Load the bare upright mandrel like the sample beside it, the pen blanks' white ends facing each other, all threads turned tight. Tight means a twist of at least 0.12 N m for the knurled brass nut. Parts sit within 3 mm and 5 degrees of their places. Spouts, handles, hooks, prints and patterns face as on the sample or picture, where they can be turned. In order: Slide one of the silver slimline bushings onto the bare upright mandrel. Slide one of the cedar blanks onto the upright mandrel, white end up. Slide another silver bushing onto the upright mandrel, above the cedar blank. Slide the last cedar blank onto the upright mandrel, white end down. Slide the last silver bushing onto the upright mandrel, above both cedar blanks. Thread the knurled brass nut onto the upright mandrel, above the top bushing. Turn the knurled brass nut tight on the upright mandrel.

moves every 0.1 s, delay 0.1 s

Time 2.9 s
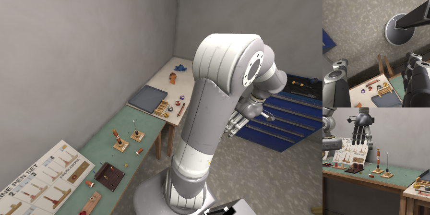C547 R609642352500600500412500452152t500408676i530590678m500590678r470590678e532530306

B532500491
B520500495
hold
hold
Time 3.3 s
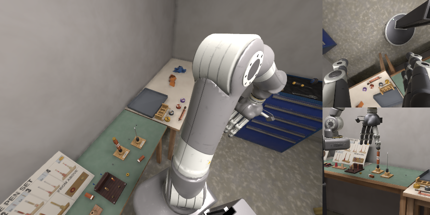C547 R609642352500600500412500452152t500408676i530590678m500590678r470590678e532530306

hold
hold
hold
hold
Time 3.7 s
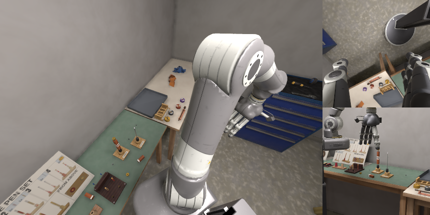C547 R608642352500600500412500452152t500408676i530590678m500590678r470590678e532530306

hold
hold
Ri500506497r500506497
Ri500517492r500517492
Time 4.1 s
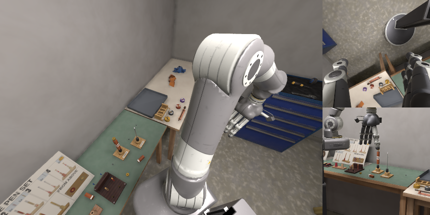C547 R608642352500600500412500452152t500408676i530591678m500590678r470591678e532530307

Ri500522488r500522488
Ri500523487r500523487
Ri500518488r500518488
Ri500514489r500514489
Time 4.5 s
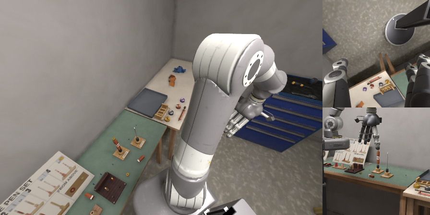C547 R608642352500600500412500452152t500407676i530619662m500590678r470619662e532530307

hold
hold
R490501500500497501500t500504500m500496500
R478502500499492503500t500512500m500488500
R467502501498488504500
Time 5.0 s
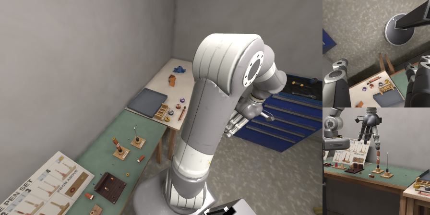C547 R605642352499600500414499449152t500409676i530621661m500588679r470621661e531529304

R461503502498485505500t500510499m500490499
R458504503499484506500t500508499m500490499
R458505502498483506500t500508500m500489500
R458505500498483505500t500507500m500488500
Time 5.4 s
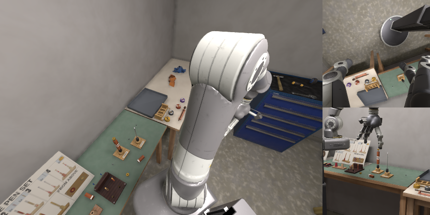C547 R588644353492600496428492431127t500422676i530621661m500573678r470621661e528527299

R456506500499483505500t500507500m500488500
R456508500499483506500t500507500m500488500
R456508499499483506500t500507500m500488500
R455509499499484505500t500508500m500488500
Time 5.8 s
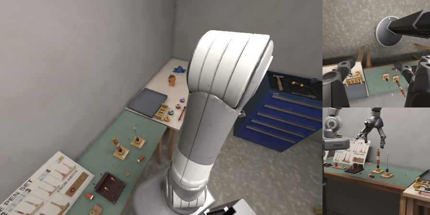C547 R569647353486599491450486415106t500430676i530621661m500559678r470621661e525526294

R454509498499484505500t500509500m500488498
R454510497500483505500t500509500m500488493
R455510497500484504500t500510500m500488488
R454511496500484504500t500510499m500487484
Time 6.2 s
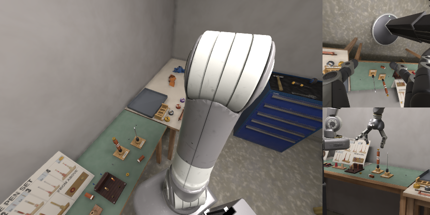C547 R548651352483598487474483405082t500439676i530621661m500544674r470621661e523525291

R453512496500484505500t500510499m500489488
R453512496500484504500t500509499m500490494
R454512495500484504500t500512491m500491498
R453513494501484504500t500512487m500489499
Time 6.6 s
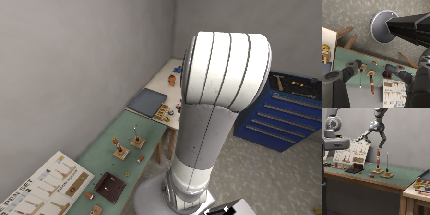C547 R525657350481596481503482402054t500451674i530621661m500529660r470621661e520525291

R453513494501484504500t500513484m500495500
R453513494501484504500t500512488m500495500
R453514494501485504500t500509493m500497500
R453515493501485503500t500507498
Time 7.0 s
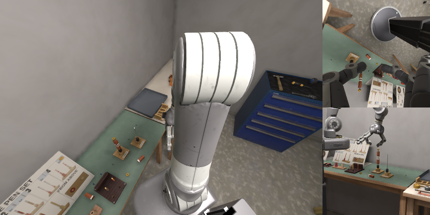C547 R506662348481596478525483405033t500466659i530620661m500522660r470621661e516526294

R453515492501485503500t500505500
R452514492501485503500t500505501
R452515493502485503500t500507500
R453516493502485503500
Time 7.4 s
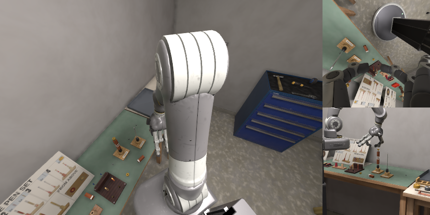C547 R483670344484596475550486415024t500473658i530620661m500520660r470621661e509528300

R453516492502485503500t500505500
R453516492502485503500t500501499m500497499
R455516492502485503500t500504498i500501499m500491496r500501499
R463513493502488502500t500501499i500504496m500498499r500504496
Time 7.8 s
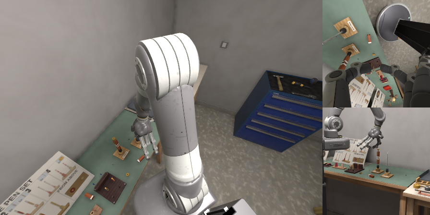C547 R465677341487596474567489427019t500477657i530620661m500519659r470620661e499532306

R472510495502491502500t500505498i500501499m500494497r500501499
R485505498501495502500t500500501i500503497m500505502r500503497
Rm500505502
Ri500503497r500503497
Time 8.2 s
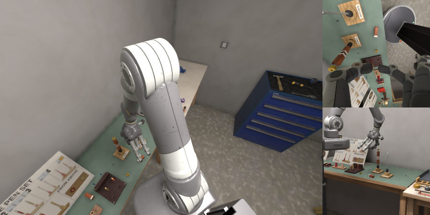C547 R454680339488596474576492435013t500479657i530618663m500515658r470618663e495534309

R501500500t500499501i500507494r500507494
R498500499i500507494m500501501r500507494
R490499498501497500500
R481500496501494501500
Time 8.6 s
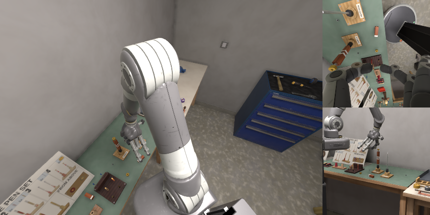C547 R453680339488596474576492435018t500478658i530623659m500520660r470623659e494534308

R472505494502489501500
R465510494503485501500e482510508
R462515494503484500500
R462518494503484499500
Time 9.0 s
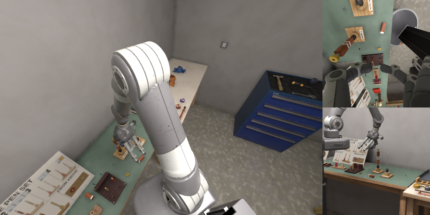C547 R440683336492597475587495450019t500478658i530625657m500520660r470625657e486538311

R462521494504484498500
R462524494504485497500
R463528494504486496500
R465531495504486496500
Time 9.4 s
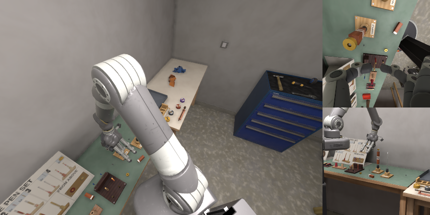C547 R424693334502598479596492472019t500478658i530625657m500520660r470625657e469548313

R469535496505486497500
R475539497506487499500
R484542498508488502500
R492544499509488506500e480522499
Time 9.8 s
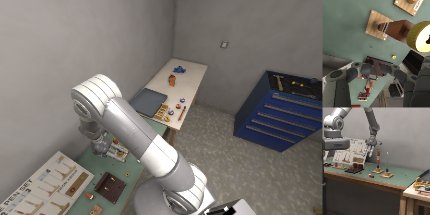C547 R411710332510599488599489492019t500478658i530625657m500520660r470625657e453562312

R500543499508490507500
R505541500506493507500
R505533500504496505500
R504523500502499503500
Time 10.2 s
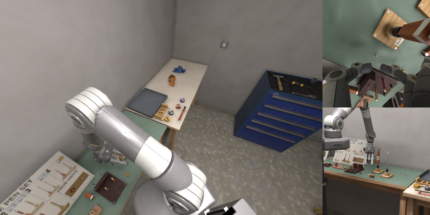C547 R411728332502600498600498505019t500478658i530625657m500520660r470625657e447571313

R502511501
R501503501501500501500
hold
hold
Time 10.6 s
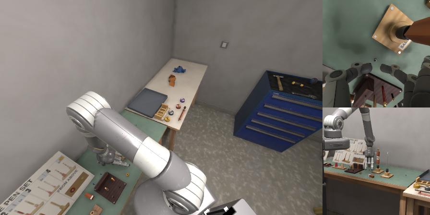C547 R411733332500600500600500506019t500478658i530625657m500520660r470625657e446573314

R500507501
R499514501
R499515500
R500512500
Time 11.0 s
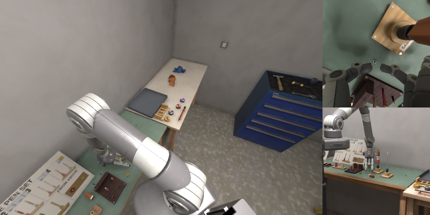C547 R411737332500600500600500506019t500478658i530625657m500520660r470625657e444577315

R501511500
R500510501
R500509500
R500507500
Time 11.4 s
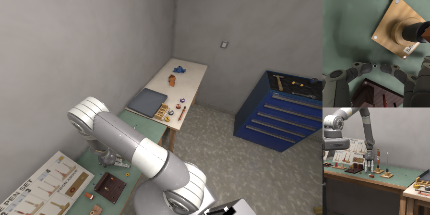C547 R411742333500600500600500506019t500478658i530625657m500520660r470625657e442581315

hold
hold
hold
Rt500505500m500495500
hold
